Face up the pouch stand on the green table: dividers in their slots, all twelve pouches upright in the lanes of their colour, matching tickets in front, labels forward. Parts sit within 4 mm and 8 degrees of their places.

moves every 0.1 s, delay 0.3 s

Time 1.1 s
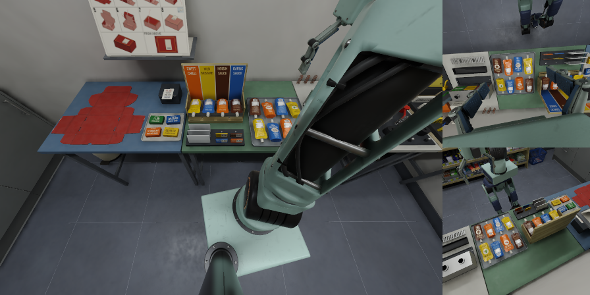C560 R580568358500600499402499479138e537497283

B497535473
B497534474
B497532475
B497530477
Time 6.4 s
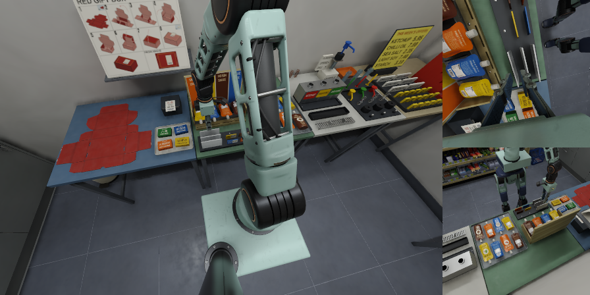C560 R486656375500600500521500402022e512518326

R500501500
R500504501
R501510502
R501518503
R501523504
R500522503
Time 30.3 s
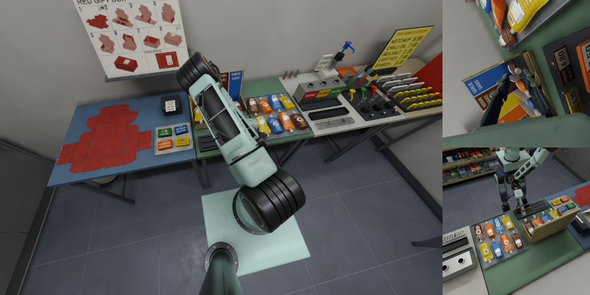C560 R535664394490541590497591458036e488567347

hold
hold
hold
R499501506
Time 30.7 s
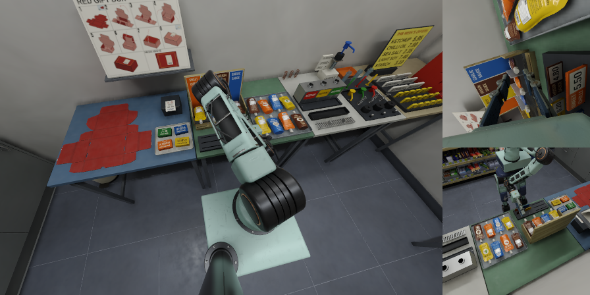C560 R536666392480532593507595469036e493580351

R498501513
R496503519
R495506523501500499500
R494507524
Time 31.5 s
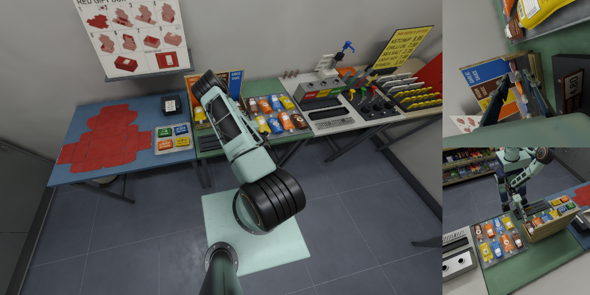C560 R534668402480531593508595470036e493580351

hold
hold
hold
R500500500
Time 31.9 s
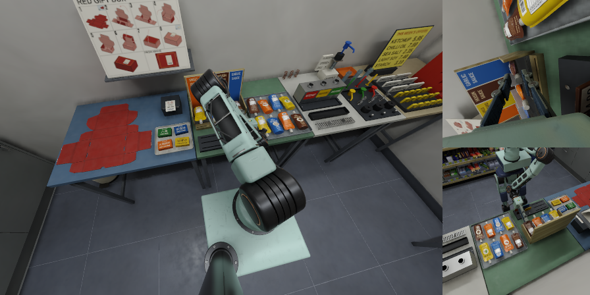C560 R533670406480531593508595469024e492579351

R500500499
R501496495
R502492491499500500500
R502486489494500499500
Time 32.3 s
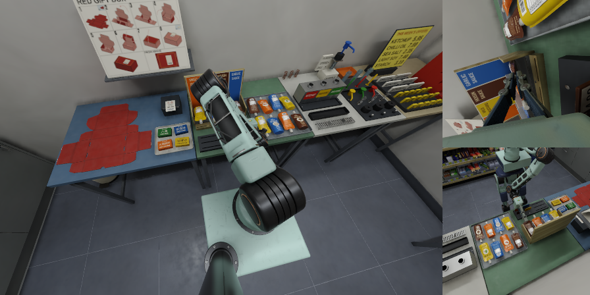C560 R533670406480532593508595469004e492579351

R502481488488500498500
R502477491482500496500
R500476496478500495500
R499478502476500495500
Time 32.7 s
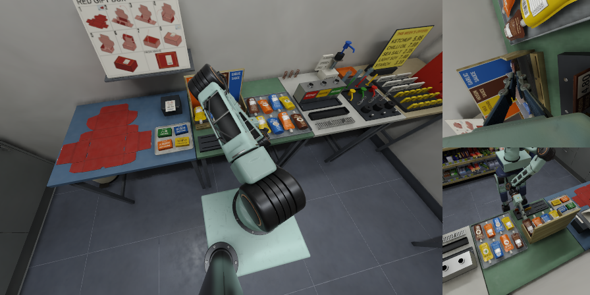C560 R534665402481538591509593463004e491575350

R498480506476500495500e499441466
R498481509476500495500e506451470
R498482512477500495500e511460477
R498484515479500495500e506481488
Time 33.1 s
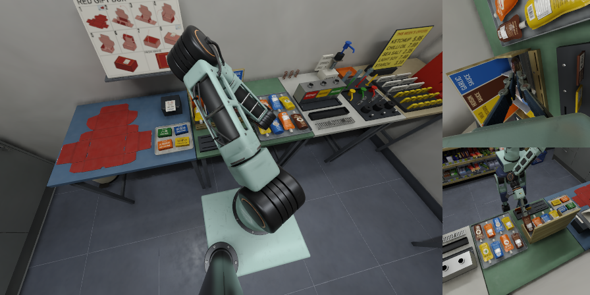C560 R533655402484566573514575435005e486548338

R498487517479500495500e494503499
R496489518478500495500e490518509
R495491519478500495500
R497493520479501495500
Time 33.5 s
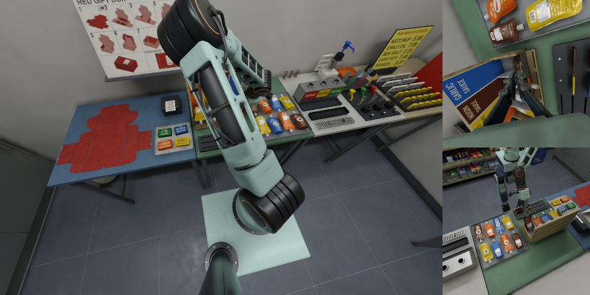C560 R532648408488588546519548414005e489532329

R497496519481501495500
R497498516484500496500
R497498513488500498500
R498500508493500499500
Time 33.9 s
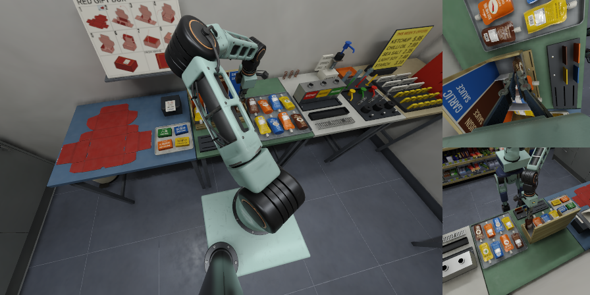C560 R530644416496599515521515403005e487543336

R499503504497500500500
R499504501
R499504500
R500504500501500500528
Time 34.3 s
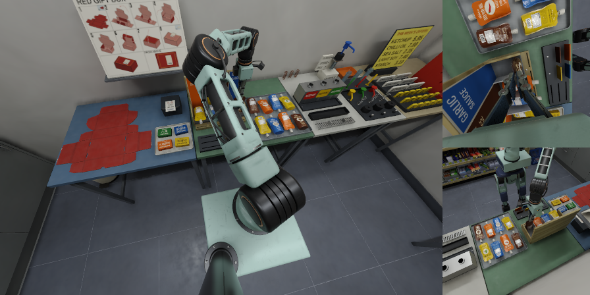C560 R530645421500600498521498402005e492554344

hold
hold
hold
hold
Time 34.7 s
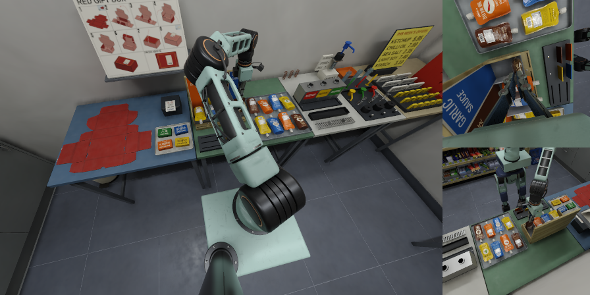C560 R530646421500600498521498402008e492555345

hold
R500497500
R500491500
R499482500500500500504
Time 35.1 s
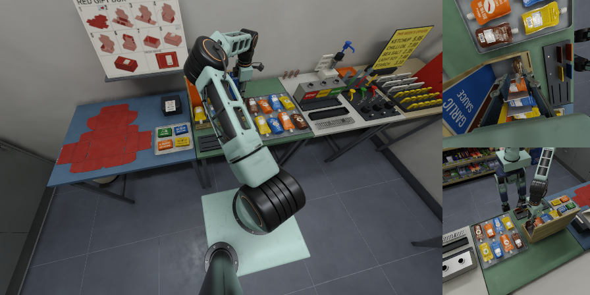C560 R530646421500600499521499402034e492555345

R499474500
R500474500
R500481500
R500490500
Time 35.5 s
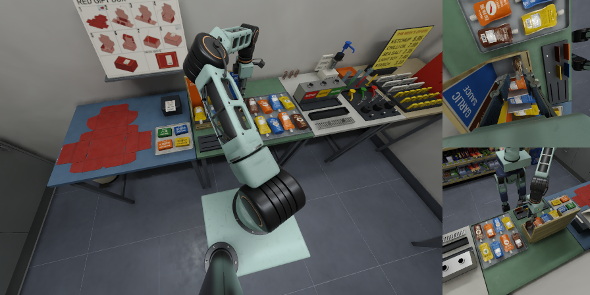C560 R529641421500600499521499402037e492553344

R500495500
R501498500
hold
R500500500
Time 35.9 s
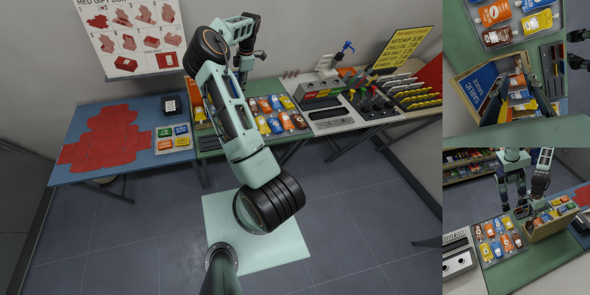C560 R529633421500600499521499402038e493550343

hold
hold
R494504494506500501500
R487508487513500503500
R481509480519500504500
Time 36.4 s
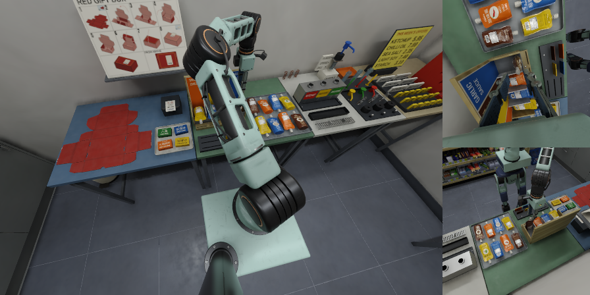C560 R529633421500600499521499402038e493550343

R479511477522500505500
R479514476523500505500
R482513478520500503500
R486512481516500502500
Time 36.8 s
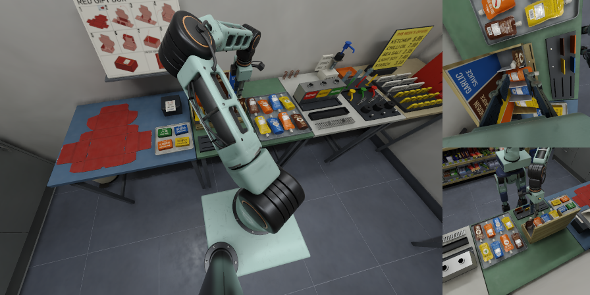C560 R523637415494598521520522405038e485540333

R486513483514500503500
R486513483513500503500e500494491
R485515482514500503500
R484518481517500504500
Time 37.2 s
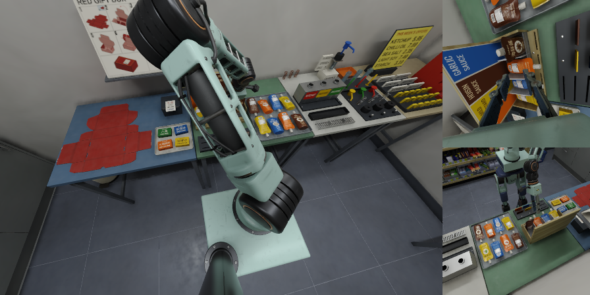C560 R515642406489587549519550415038e483526318

R483520483519500504500
R483521483519500504500
R481524480521500504500
R479527477524500505500
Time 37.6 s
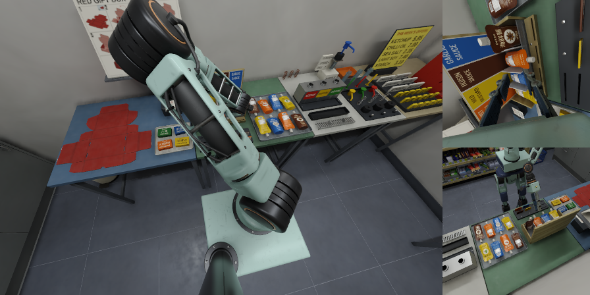C560 R508649397485572568515569429038e475530315

R481526477523501505500
R486521482518501504500
R491513488511500503500
R496507494506500502500
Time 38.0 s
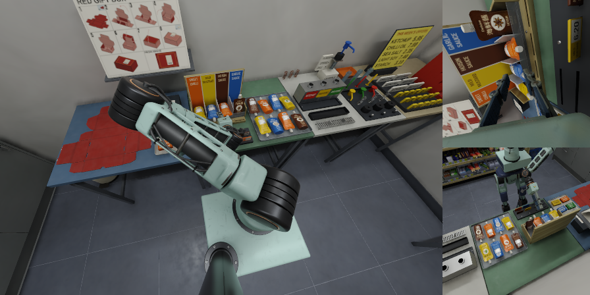C560 R500660388482546587511589456038e456560313

R498503498
hold
hold
hold
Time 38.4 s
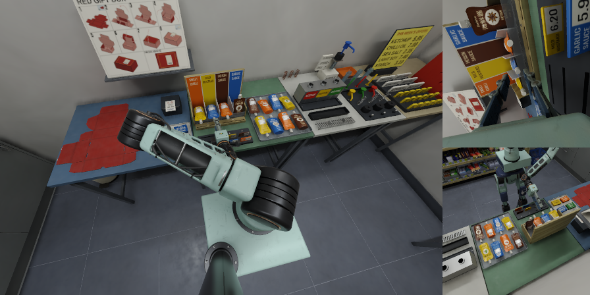C560 R497665384481531593508595470038e450579310

R499501504
R497502508
R496504513
R496505518
R496506520
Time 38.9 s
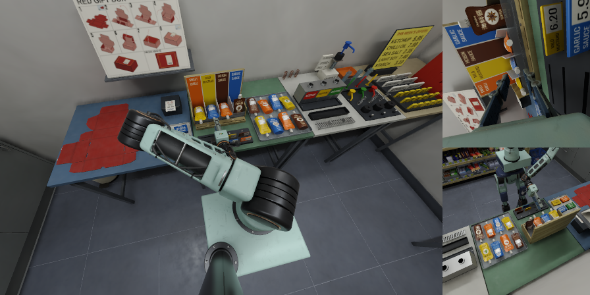C560 R496665384481531593508595470038e450579311

R495507520
R496506517
R497504514500500500500
R498503509
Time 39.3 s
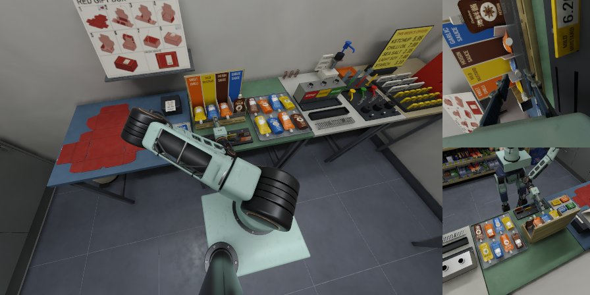C560 R494667391481531593508595470038e451580313

R499502504500500500469
hold
hold
hold
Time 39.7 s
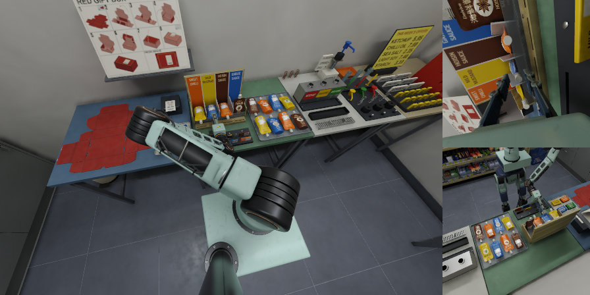C560 R493669398481531593508595470038e452581315

hold
hold
hold
Re508490512
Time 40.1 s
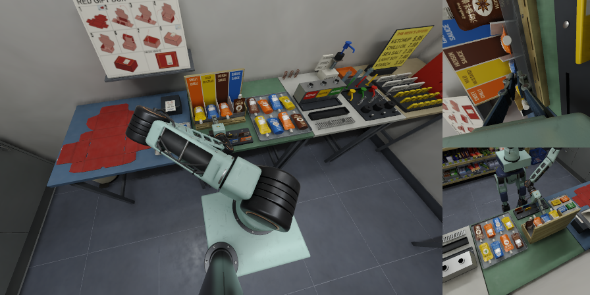C560 R493670398481531593508595470004e452581315

R501500500500500500496e518482525
Re524479530
Re526480529
R500499500500500500509e528481528
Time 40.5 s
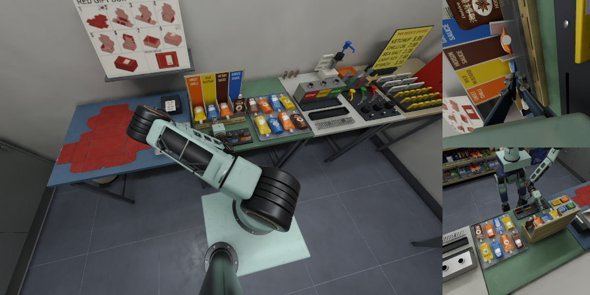C560 R493670398481531593508595470002e454579317

Re529485526
Re533485527
R501499500e528488521
R501496497e515491510
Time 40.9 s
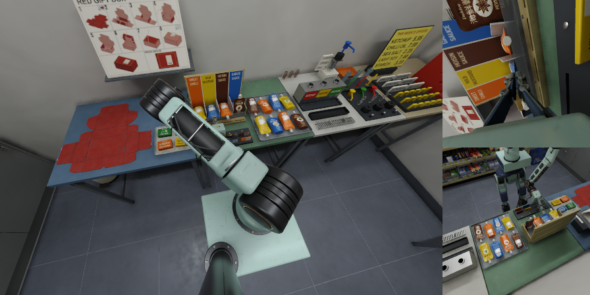C560 R493670398481531593508595470003e465571330

R501492492498499500500
R502486488494500499500
R503481487489500498500
R502479491484500497500
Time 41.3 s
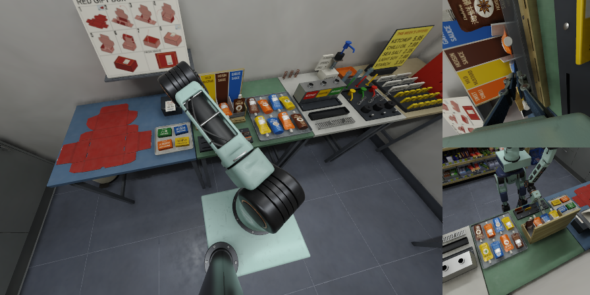C560 R493669397481531593507595470004e475565338

R501478496479500496500
R500478501476500495500
R499479504475500495500
R498482508475500495500
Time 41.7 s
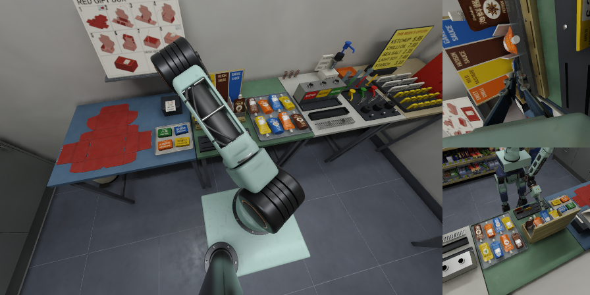C560 R494662393482546587510589456004e479546332

R497483511475500495500
R498485513477500495500
R499486516478500495500
R497488519478499495500e546506524
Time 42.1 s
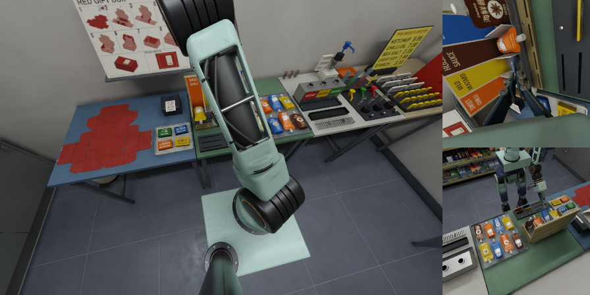C560 R493653395486575565515566427005e495519319

R496489521478499496500
R494493518480500497500
R495494518482500497500
R496493516484500497500
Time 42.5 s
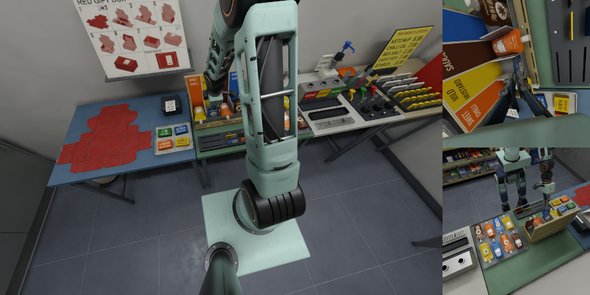C560 R491647402493593536520536409005e516515323

R496490514487500497500
R498480509492500498500
R500469505496500499500
R505466506
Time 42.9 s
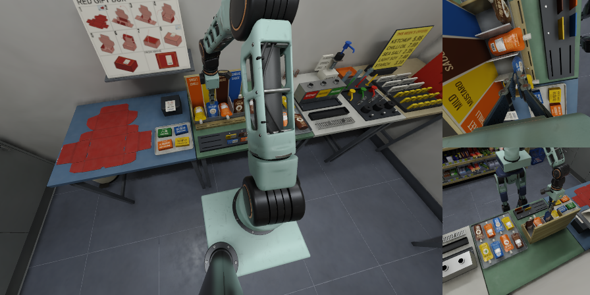C560 R489644410497600508522508403005e519526336

R512470512
R523483524
R533495532
R542502532501500500500
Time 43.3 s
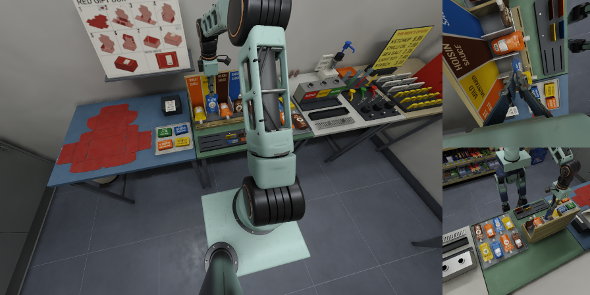C560 R489632414500600500522500402005e519529338

R546501527
R547499519
R545500514501500500500
R536500509
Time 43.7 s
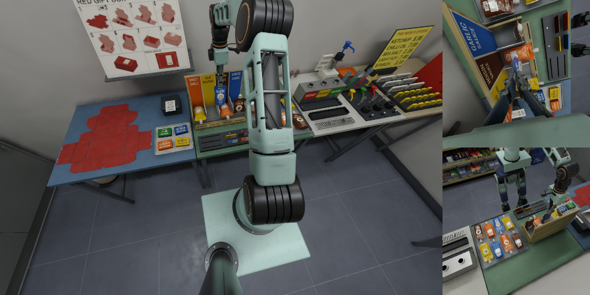C560 R503628426499600500522500402005e524535343

R526500505501500500500
R514499503
R507499502
R502500501
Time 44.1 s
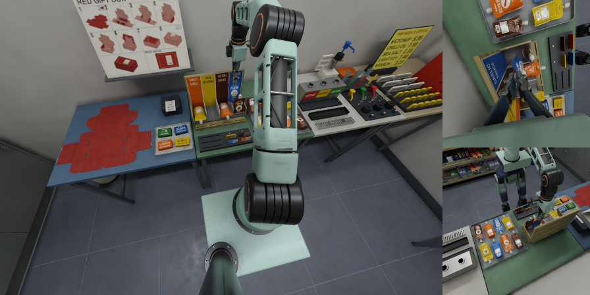C560 R522628433499600501522501402005e532540347

R501500500
hold
hold
hold
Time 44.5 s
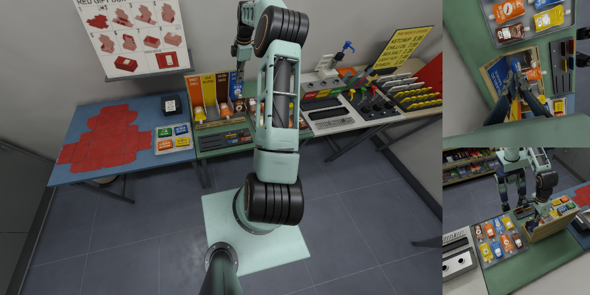C560 R526628434499600501522502402005e534540347

hold
hold
hold
hold
